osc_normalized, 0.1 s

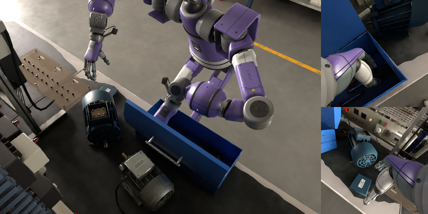R 428 -248 131, -6 18 -98, 96 29 0, 96, tips 15 -11 123, 21 104 125, 4 105 125, -12 105 122. L 392 129 59, -23 -11 -97, -97 -3 23, 39, tips 15 -20 124, 22 -73 125, 4 -75 126, -13 -74 122. Camera 843 551 985, -44 -42 -80, -71 70 2

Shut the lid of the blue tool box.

[0.000, 0.000, 0.000, 0.000, 0.000, 0.000, -1.00, 0.000, 0.000, 0.000, 0.000, 0.000, 0.000, 0.000, 0.000, 0.000, 0.000, 0.000, 0.000, 0.001, 0.006, 0.137, 0.000, 0.000, 0.000, 0.21, 0.000, 0.000, 0.000, 0.000, 0.000, 0.000, 0.000, 0.000, 0.000, 0.000, 0.000, 0.000]
